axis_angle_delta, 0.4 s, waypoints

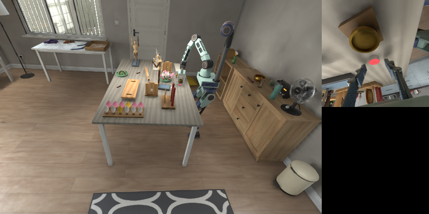R 314 -57 38, 9 64 -77, -99 14 0, 65. Base. Camera 618 1800 1024, -3 -80 -60, -100 -1 6

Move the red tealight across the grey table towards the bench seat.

position: 0.0 0.0 -0.7; rotation: -0.54 0.63 -0.55 0.1; gripper: 3.2
base: 0.0 0.0 0.0
